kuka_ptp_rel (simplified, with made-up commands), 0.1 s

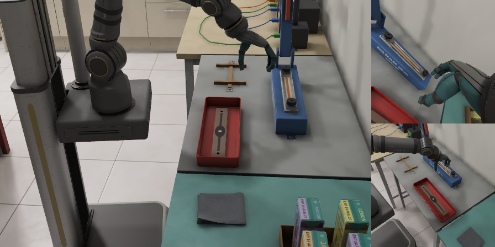R joints 19 5 -9 97 19 44 -31, 494 -169 186, 0 0 -100, 99 -12 0, 59, tips 13 3 104, 18 75 105, 3 75 105. Torso joints 448. Base. Camera 307 -1333 729, -1 85 -52, 100 -1 -4

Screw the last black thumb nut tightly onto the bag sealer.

PTP_REL {A1 -0.04, A2 -0.06, A3 -0.02, A4 -0.08, A5 -0.08, A6 0.12, A7 0.10}
GRIP(59.7)
